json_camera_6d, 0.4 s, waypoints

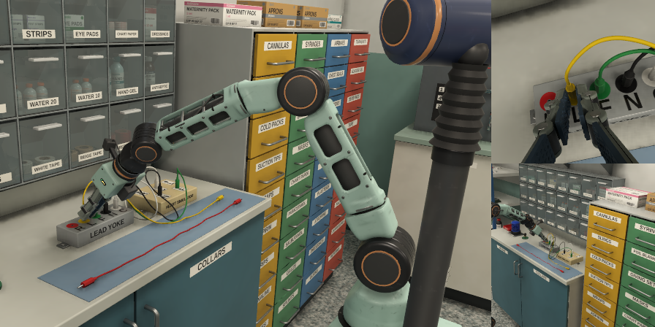R -383 117 1201, -62 57 54, 50 -23 83, 11. Base. Camera 1431, 6 -96 -29
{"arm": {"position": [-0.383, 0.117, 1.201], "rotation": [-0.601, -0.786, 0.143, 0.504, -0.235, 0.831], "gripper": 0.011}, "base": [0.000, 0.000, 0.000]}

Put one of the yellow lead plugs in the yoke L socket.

{"arm": {"position": [-0.384, 0.132, 1.205], "rotation": [-0.614, -0.773, 0.159, 0.511, -0.236, 0.827], "gripper": 0.000}, "base": [0.000, 0.000, 0.000]}
